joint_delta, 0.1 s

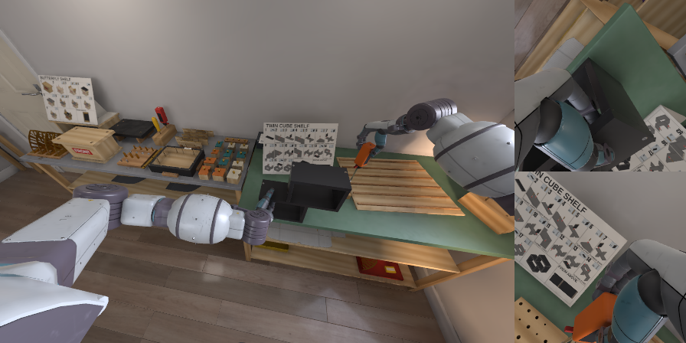R joints 65 53 -47 90 64 -65 8, 792 -348 299, 2 1 -100, 94 34 2, 34, tips 6 29 151, 31 79 154, 7 86 155. L joints 63 40 -96 121 -4 -70 -93, 601 32 136, 97 -24 0, 0 0 100, 10, tips 22 -37 155, 29 -66 154, 6 -67 152. Torso joints 554. Base. Camera 128 14 757, 70 12 -71, 17 -99 0

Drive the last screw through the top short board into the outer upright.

R505501502506501492504485t514541487i498477491m500485495 L499500500500500500500490t501482495i500511495m500506497 B500500500
